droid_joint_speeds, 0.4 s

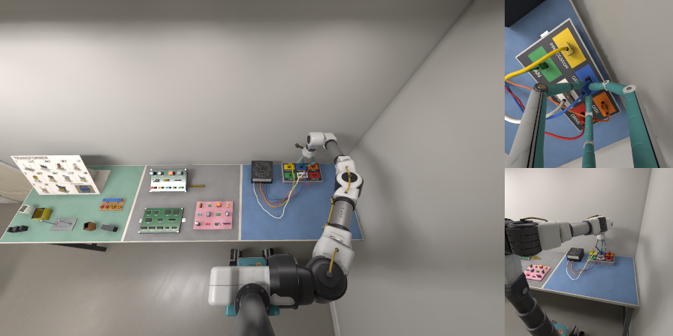R joints 78 35 -104 37 -79 67 -118, 697 -360 96, 4 0 -100, 49 -87 2, 14, tips 0 -17 199, 6 3 196, -15 9 199. Torso joints 546. Base. Camera 43 -10 1201, 49 0 -87, -1 -100 0

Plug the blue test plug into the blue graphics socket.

[-0.01, 0.00, 0.00, 0.02, -0.01, -0.01, 0.02, 1.00, 0.000, 0.000, 0.000, 0.000, 0.000, 0.000, 0.000, 0.000, 0.000, 0.000, 0.000, 0.000, 0.000]
